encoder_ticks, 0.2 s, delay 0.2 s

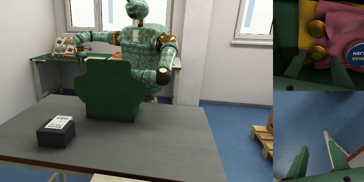R joints 94 85 -83 131 125 -109 80, 366 -359 934, 1 2 -100, -2 100 2, 40. L joints 71 33 -73 101 93 -116 126, 521 164 818, 17 9 -98, -43 90 0, 48. Torso joints 264. Base. Camera 1139 993 1296, -67 -66 -34, -70 71 2
3117,3014,1102,3539,3470,811,2954,40,2854,2427,1222,3197,3108,732,3484,48,264,0,0,2048

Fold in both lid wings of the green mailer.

3109,2943,1135,3432,3515,855,2736,50,2924,2528,1220,3335,3241,667,3563,48,264,0,0,2048
